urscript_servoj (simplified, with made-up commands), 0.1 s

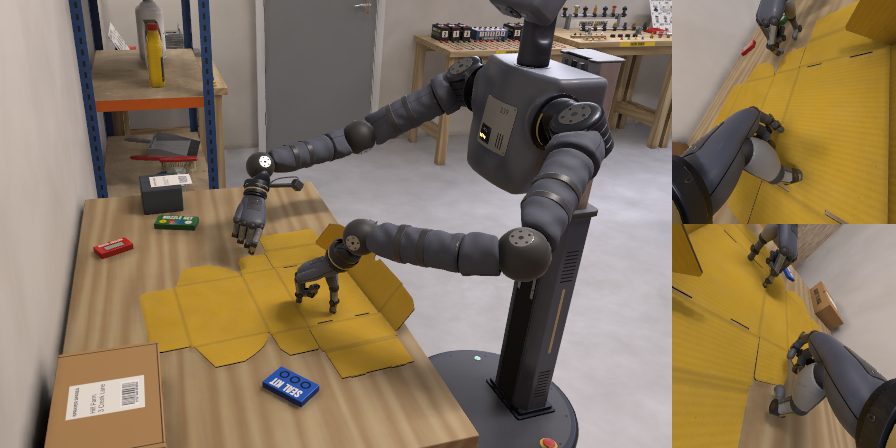R joints 53 24 -49 53 89 -57 -74, 675 -137 23, 22 10 -97, 24 96 15, 28, tips 16 17 107, 16 77 108, 7 43 75, -10 40 66, -22 39 59. L joints 58 38 -76 88 63 -46 5, 582 112 18, -1 1 -100, -71 70 1, 45, tips 15 -7 126, 15 -90 127, 6 -44 72, -10 -40 64, -21 -39 58. Torso joints 680. Base. Camera 928 1199 778, -30 -84 -45, -95 32 4
right: servoj([0.9321, 0.4131, -0.8590, 0.9270, 1.5487, -0.9973, -1.2838])
right: rq_move(180)
right: set_thumb([0.016, 0.017, 0.107])
right: set_index([0.016, 0.077, 0.108])
right: set_middle([0.007, 0.043, 0.075])
right: set_ring([-0.010, 0.040, 0.066])
right: set_little([-0.022, 0.039, 0.059])
left: servoj([1.0113, 0.6615, -1.3249, 1.5312, 1.0909, -0.8091, 0.0855])
left: rq_move(136)
left: set_thumb([0.015, -0.007, 0.126])
left: set_index([0.015, -0.090, 0.127])
left: set_middle([0.006, -0.044, 0.072])
left: set_ring([-0.010, -0.040, 0.064])
left: set_little([-0.021, -0.039, 0.058])
set_torso([0.680])
set_base([0.000, 0.000, 0.0000])

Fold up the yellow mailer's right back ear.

right: servoj([0.9403, 0.3975, -0.8585, 0.8917, 1.5514, -0.9986, -1.3032])
right: set_thumb([0.016, 0.016, 0.107])
right: set_ring([-0.010, 0.040, 0.065])
right: set_little([-0.021, 0.039, 0.059])
left: servoj([1.0025, 0.6403, -1.3511, 1.4766, 1.1054, -0.7943, 0.0577])
left: rq_move(101)
left: set_thumb([0.015, 0.003, 0.124])
left: set_index([0.015, -0.098, 0.125])
left: set_middle([0.006, -0.043, 0.074])
left: set_ring([-0.010, -0.040, 0.067])
left: set_little([-0.021, -0.039, 0.060])
set_base([0.000, 0.000, 0.0001])
